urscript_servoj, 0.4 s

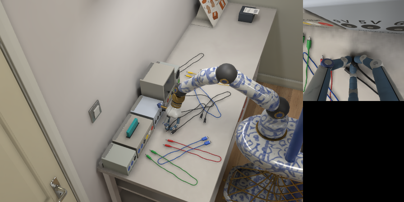R joints -20 46 -21 95 -123 -43 -104, 597 139 838, 16 37 -91, -36 -84 -40, 9, tips 0 -14 145, 10 5 146, -12 6 146. Torso joints 513. Base. Camera 68 1230 2287, 35 -61 -71, -90 -43 -8
servoj([-0.3525, 0.8007, -0.3614, 1.6663, -2.1388, -0.7475, -1.8205])
rq_move(239)
set_thumb([0.000, -0.014, 0.145])
set_index([0.010, 0.005, 0.146])
set_middle([-0.012, 0.006, 0.146])
set_torso([0.513])
set_base([0.000, 0.000, 0.0000])

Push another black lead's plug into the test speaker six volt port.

servoj([-0.3633, 0.7756, -0.3763, 1.6691, -2.1586, -0.7664, -1.7971])
rq_move(255)
set_thumb([0.000, -0.004, 0.141])
set_index([-0.007, -0.003, 0.135])
set_middle([0.006, -0.003, 0.135])
set_base([0.000, 0.000, -0.0001])
